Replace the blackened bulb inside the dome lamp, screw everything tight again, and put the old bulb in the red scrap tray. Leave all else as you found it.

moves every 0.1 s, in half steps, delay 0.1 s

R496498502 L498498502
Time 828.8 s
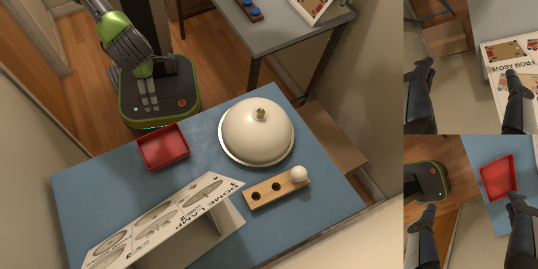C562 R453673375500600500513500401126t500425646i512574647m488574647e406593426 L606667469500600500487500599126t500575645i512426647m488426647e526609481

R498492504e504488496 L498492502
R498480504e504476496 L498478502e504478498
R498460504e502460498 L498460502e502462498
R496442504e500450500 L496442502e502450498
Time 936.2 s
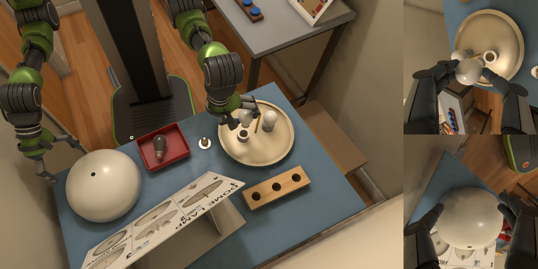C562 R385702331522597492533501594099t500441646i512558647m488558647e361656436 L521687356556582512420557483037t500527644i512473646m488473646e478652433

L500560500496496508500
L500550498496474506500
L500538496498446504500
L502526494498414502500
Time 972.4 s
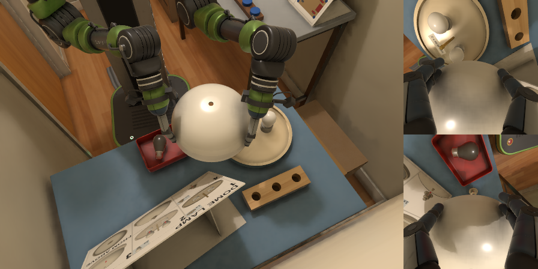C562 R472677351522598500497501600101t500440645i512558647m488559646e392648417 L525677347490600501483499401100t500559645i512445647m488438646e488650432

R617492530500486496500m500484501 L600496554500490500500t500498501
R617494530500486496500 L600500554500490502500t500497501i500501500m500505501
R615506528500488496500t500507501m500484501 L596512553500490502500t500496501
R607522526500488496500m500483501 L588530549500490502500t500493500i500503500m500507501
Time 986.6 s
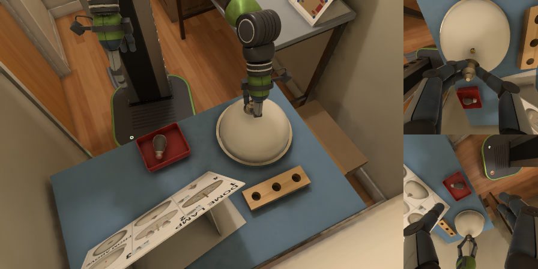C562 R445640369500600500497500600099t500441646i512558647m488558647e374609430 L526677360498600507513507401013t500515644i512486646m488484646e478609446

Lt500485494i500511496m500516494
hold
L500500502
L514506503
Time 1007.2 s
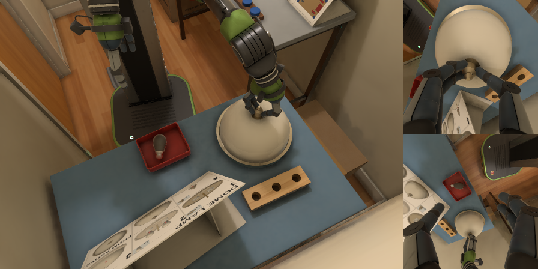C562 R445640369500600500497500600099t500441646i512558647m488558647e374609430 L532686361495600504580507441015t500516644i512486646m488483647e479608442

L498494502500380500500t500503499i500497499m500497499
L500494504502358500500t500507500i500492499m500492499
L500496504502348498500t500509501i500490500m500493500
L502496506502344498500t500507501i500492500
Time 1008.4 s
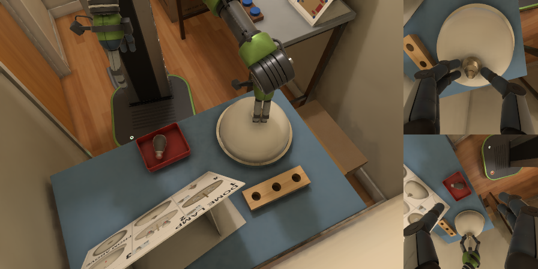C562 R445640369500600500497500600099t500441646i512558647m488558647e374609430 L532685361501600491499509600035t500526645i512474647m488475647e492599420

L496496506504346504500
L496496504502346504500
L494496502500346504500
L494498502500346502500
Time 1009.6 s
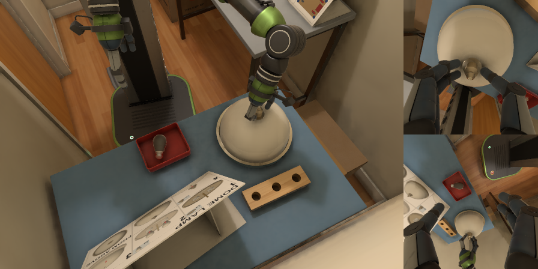C562 R444640369500600500497500600099t500441646i512558647m488558647e374609430 L532685361504600507444508418035t500526645i512474647m488475647e487606437

L500500498496384496500
L500498498496428496500
L498498498
hold
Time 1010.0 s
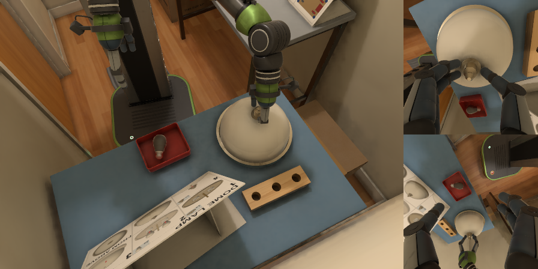C562 R444640369500600500497500600099t500441646i512558647m488558647e374609430 L532685361499600507509507401035t500526645i512474647m488475647e482608442

hold
hold
Lt500499500i500502500m500502500
Lt500491500i500510500m500510500
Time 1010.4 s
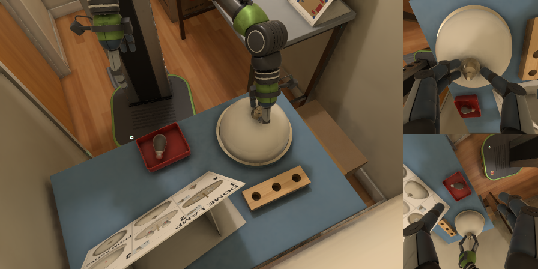C562 R445640369500600500497500600099t500441646i512558647m488558647e374609430 L532685361499600507514507401035t500526645i512474647m488475647e481608443

Lt500489500i500512500m500512500
Lt500489500i500512500m500512500
Lt500496499i500504499m500504499
Lt500489494i500508496m500510495
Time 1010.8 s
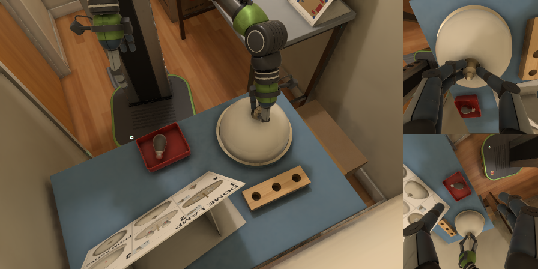C562 R444640369500600500497500600099t500441646i512558647m488558647e374609430 L532685361499600507514507401017t500518646i512484647m488483648e481608443

L498498502500502500500t500481490i500513493m500515492
L498498502500532500500t500483492i500512495m500514494
L496496502500576500500t500483493i500512496m500515495
L496496504500616500500
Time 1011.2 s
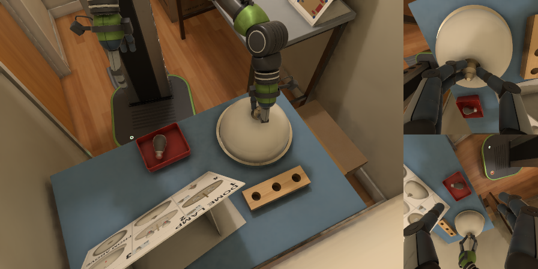C562 R445640369500600500497500600099t500441646i512558647m488558647e374609430 L532686361500600507506507400014t500517644i512486645m488484646e481608443

L496496504500638500500t500480492i500514495m500516494
L496498504498650502500t500477489i500515493m500518492
L496498504498654502500t500475487i500517492m500520491
L496498506498656502500
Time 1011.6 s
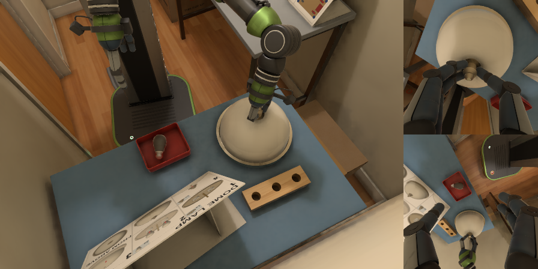C562 R444640368500600500497500600099t500441646i512558647m488558647e374609430 L531686361505600506438508422014t500517644i512487646m488485646e487606438

L498498506500656502500i500516493
L498496506502654502500t500475488
L500496508502654502500
L502496508502654502500
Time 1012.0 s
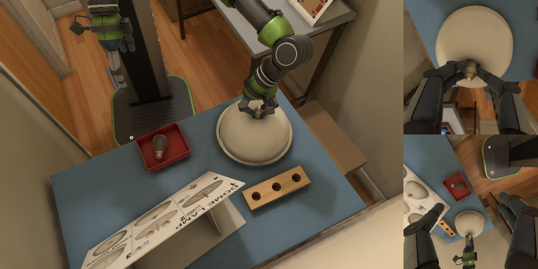C562 R444640369500600500497500600099t500441646i512558647m488558647e374609430 L531686361508600500400508495013t500517644i512487645m488485646e493602429

L502496508502656502500
L504496506504656500500
L504496506504654500500
L506496506504654500500
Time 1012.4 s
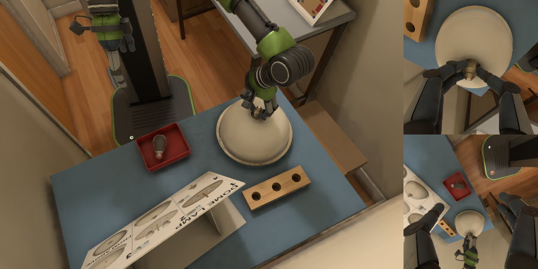C562 R444640369500600500497500600099t500441646i512558647m488558647e374609430 L531686361505600494430508571013t500517644i512487645m488485646e496597420

L506498504502654498500
L506496504502656498500
L506496502502656498500
L508496500502656496500
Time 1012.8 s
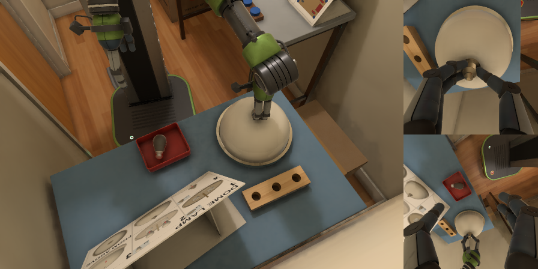C562 R444640369500600500497500600099t500441646i512558647m488558647e374609430 L531686362498600492506508599013t500516644i512487645m488485646e492598419

L508496500502656496500
L506496498500656496500
L506496498500656496500
L504496496498656496500
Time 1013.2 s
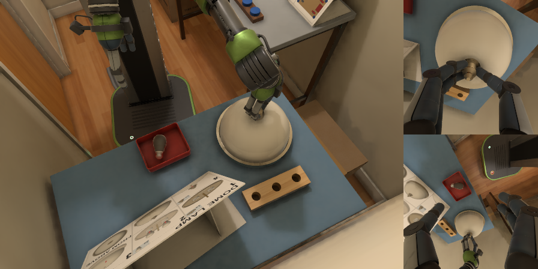C562 R444640369500600500497500600099t500441646i512558647m488558647e374609430 L532686362493600496579509561013t500516644i512486645m488485646e486603426

L502496496498654496500
L500496496498652496500
L500496496498648496500
L500496496498624496500
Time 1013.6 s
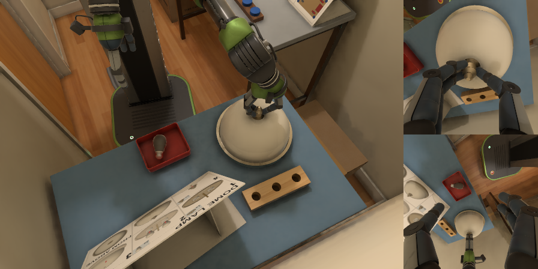C562 R445640369500600500497500600099t500441646i512558647m488558647e374609430 L532686361491600502598509482013t500516644i512486645m488485646e481607436

L500496498496580496500
hold
Lt500477489m500522490
hold
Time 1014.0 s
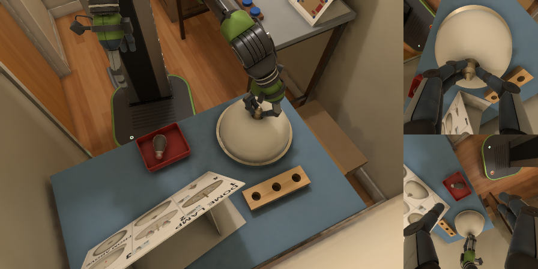C562 R445640369500600500497500600099t500441646i512558647m488558647e374609430 L532686361494600504581507441013t500515644i512486646m488484646e479608442

hold
L498496500500500500500
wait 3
Lt500487495i500509497m500513495
L498496500500492500500t500499500i500501500m500501500
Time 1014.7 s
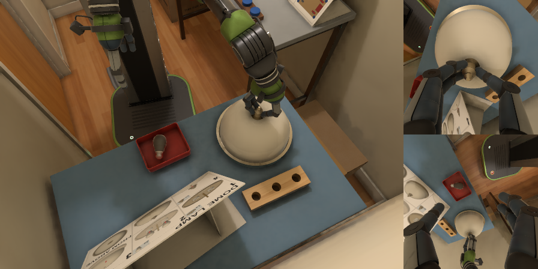C562 R445640369500600500497500600099t500441646i512558647m488558647e374609430 L532686361494600504580507440013t500515644i512486646m488484646e479608442

L498494500500456500500t500501500i500499500m500499500
L498494502500416500500t500502500i500498500m500498500
L498494504500380500500t500503499i500497499m500497499
L500494504500358500500t500507500i500493500m500492500
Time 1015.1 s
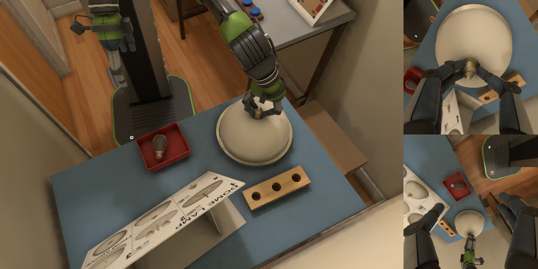C562 R445640369500600500497500600099t500441646i512558647m488558647e374609430 L532686361493600503592508462019t500518645i512483646m488482647e480608441

L500494504502348498500t500509501i500491500m500493500
L500496506502344498500t500507501
L500496506504342498500t500503501i500496500
L500496508504342498500i500499500
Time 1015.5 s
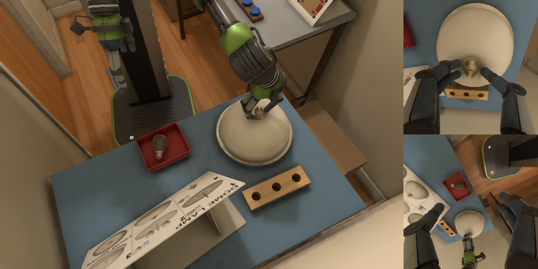C562 R444640369500600500497500600099t500441646i512558647m488558647e374609430 L532685361492600496591509540035t500527645i512475646m488475647e483605433

L500496508504344498500
L498496508504344500500
L496496508504344500500
L496496508504344502500
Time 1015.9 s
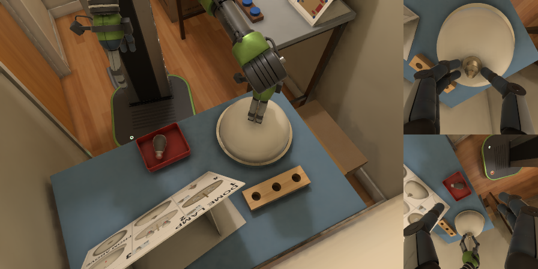C562 R445640369500600500497500600099t500441646i512558647m488558647e374609430 L532685361498600491530509595035t500527645i512474646m488475647e488601423

L496496506504344502500
L496496506504346504500
L496496504502346504500
L496498504502346504500
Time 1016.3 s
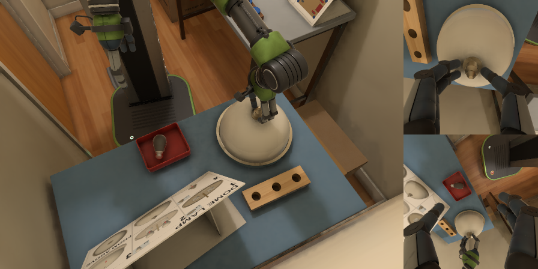C562 R445640369500600500497500600099t500441646i512558647m488558647e374609430 L532685361505600493449509585035t500527645i512474646m488475647e495597418

L494498504502346502500
L494498502500346502500
L496496502500346502500
L496496502498346502500
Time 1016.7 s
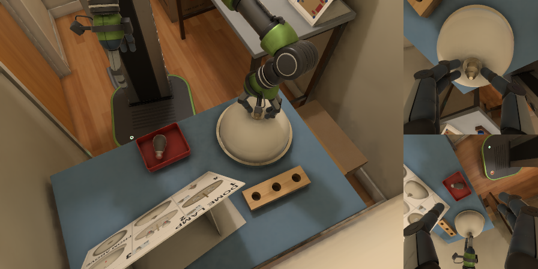C562 R445640369500600500497500600099t500441646i512558647m488558647e374609430 L532685361508600499402508518035t500527645i512474646m488475647e496599423

L496496500498346502500
L496498500498346502500
L498498500498346500500
L498500500498346500500
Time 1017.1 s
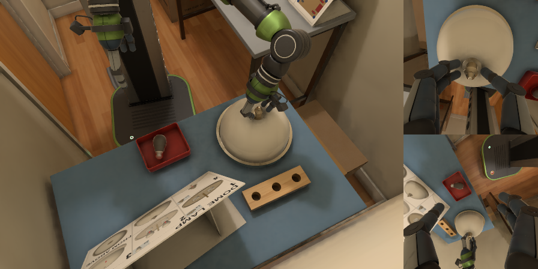C562 R444640369500600500497500600099t500441646i512558647m488558647e374609430 L532685361506600505421508439035t500527645i512474646m488475647e491604433

L498500500498348498500
L500500500496352498500
L500500498496384498500
L500498498496428498500
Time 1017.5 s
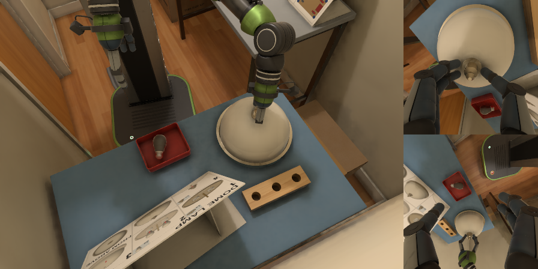C562 R444640369500600500497500600099t500441646i512558647m488558647e374609430 L532686361500600508492508401035t500527645i512474646m488475647e484607441

hold
hold
hold
L498498502500500498500
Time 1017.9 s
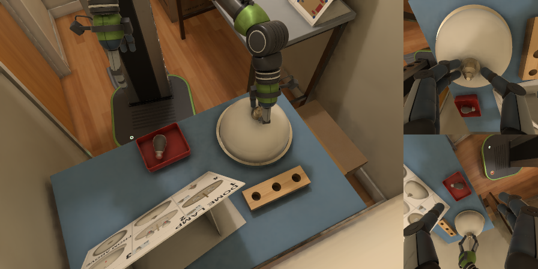C562 R445640369500600500497500600099t500441646i512558647m488558647e374609430 L532686360498600507514507401035t500527645i512474646m488475647e482608443

Lt500498500i500501500m500502500
Lt500490500i500509500m500510500
Lt500488500i500511500m500512500
Lt500488500i500511500m500512500
Lt500495500i500505500m500502500
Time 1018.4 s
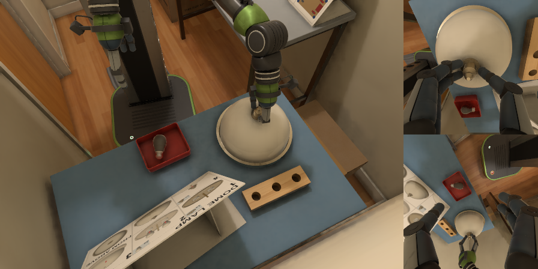C562 R444640369500600500497500600099t500441646i512558647m488558647e374609430 L532686361499600507513507401022t500519646i512480646m488481647e481608443

Lt500501499i500505500m500500499
Lt500494497i500503499m500507497
Lt500488495i500507497m500512496
L498498500500502500500t500484494i500508496m500514495
L496498502500532500500m500513496
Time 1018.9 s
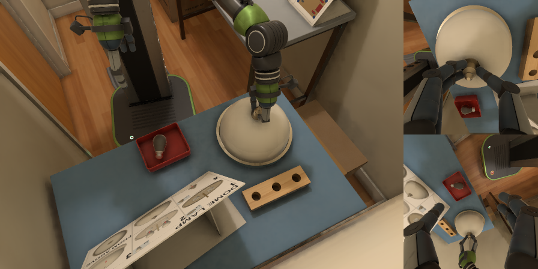C562 R445640369500600500497500600099t500441646i512558647m488558647e374609430 L532686361499600507513507401016t500517645i512485646m488483647e481608443

L496498502500576500500i500508497
L494500504500614500500
L494500504500638500500t500484494i500509497m500514495
L494500504498650500500
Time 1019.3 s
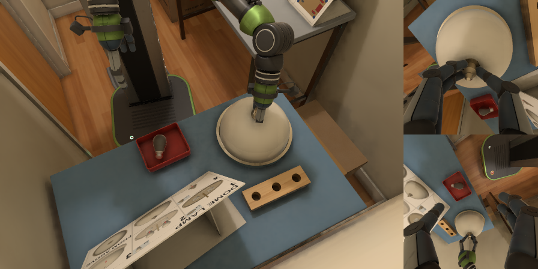C562 R444640368500600500497500600099t500441646i512558647m488558647e374609430 L532686360502600508474508404015t500517645i512486646m488483647e483607441

L494500506498654502500
L496500506500656502500
L496500508500656502500
L498500508502656502500
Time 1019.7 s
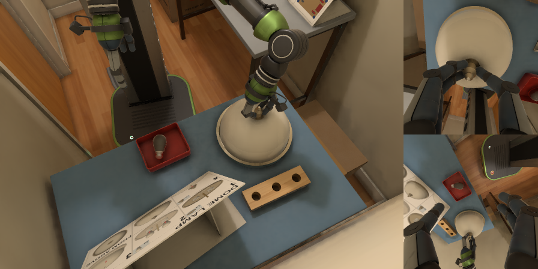C562 R444640369500600500497500600099t500441646i512558647m488558647e374609430 L531686360508600503411508455015t500517645i512486646m488484647e490604433

L498498508502654502500
L500498508504654502500
L502498508504654502500
L504498508504654500500
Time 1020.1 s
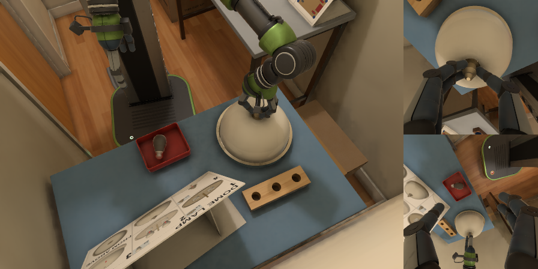C562 R444640369500600500497500600099t500441646i512558647m488558647e374609430 L531686361507600496407508536015t500517645i512486646m488484647e496599424

L504500508502654500500
L506500506502654500500
L506500504502656498500
L506498504502656498500
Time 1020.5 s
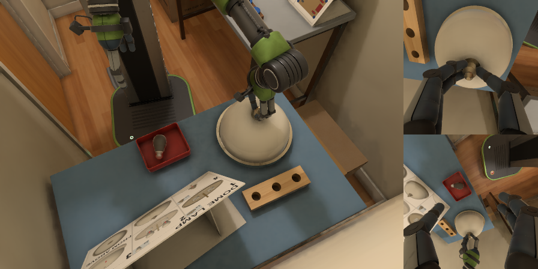C562 R444640369500600500497500600099t500441646i512558647m488558647e374609430 L531686361502600492465508593015t500517645i512486646m488484647e495597418

L506498502502656496500
L506498502502656496500
L506498500502656496500
L506500500500656496500
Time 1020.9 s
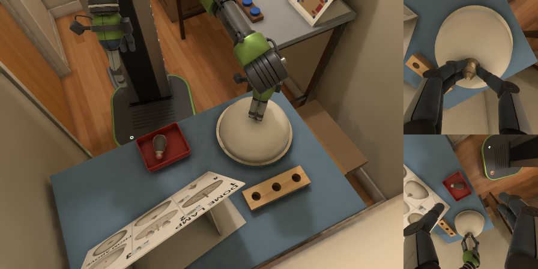C562 R444640369500600500497500600099t500441646i512558647m488558647e374609430 L531686362495600493546508588015t500517645i512486646m488484647e489600422

L504500498500656496500
L504498498500656496500i500510496
L502498498500656496500
L500498498498652496500
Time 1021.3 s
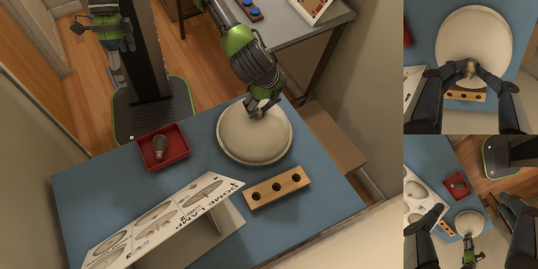C562 R444640369500600500497500600099t500441646i512558647m488558647e374609430 L532686361491600499597509524015t500516645i512485646m488484647e483605431

L500498498498648496500
L500498500496624496500i500512495m500511496
L500498500496584496500
Li500514494m500508497
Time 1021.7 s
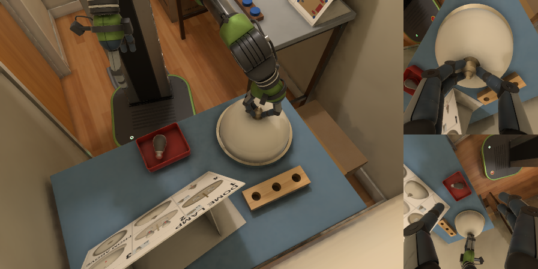C562 R445640368500600500497500600099t500441646i512558647m488558647e374609430 L532686360493600504587508451014t500516645i512483647m488487646e480608440

hold
Li500517494
hold
hold
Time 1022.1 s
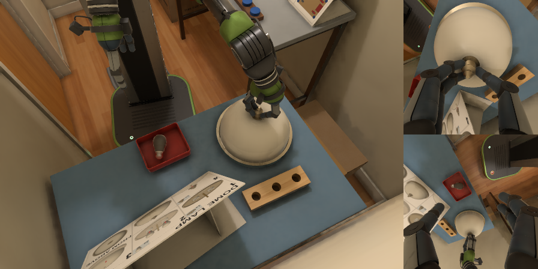C562 R444640368500600500497500600099t500441646i512558647m488558647e374609430 L532686360495600504580507441013t500515645i512482647m488488646e479608442

Lt500492497i500510497m500503499
Lt500499500i500501500m500501500
Lt500501500i500499500m500499500
Lt500503500i500498500m500497500
Lt500504500i500497500m500496500
Lt500508500i500494500m500491500
Lt500515500i500486499m500482499
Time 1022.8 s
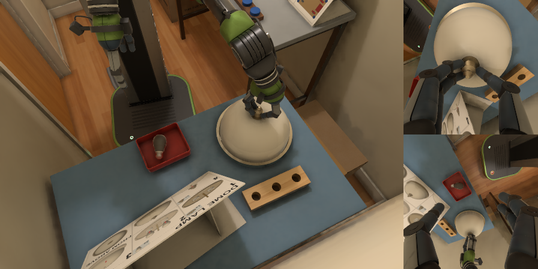C562 R444640369500600500497500600099t500441646i512558647m488558647e374609430 L532686360495600504580507440020t500518645i512479647m488483647e479608442

Li500490499m500481499
Lm500488500
Li500499500m500497500
L496490500m500502500
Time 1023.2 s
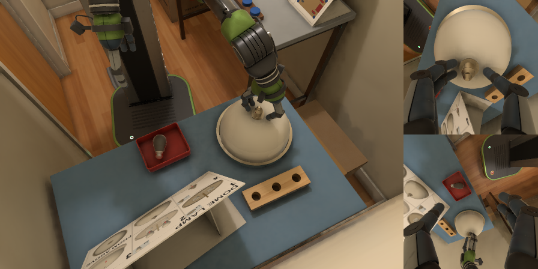C562 R445640369500600500497500600099t500441646i512558647m488558647e374609430 L533686361495600504580507440048t500532646i512468646m488466646e479608442

L496476502
L498456504
L502434504500498500500
L518418511500494498500
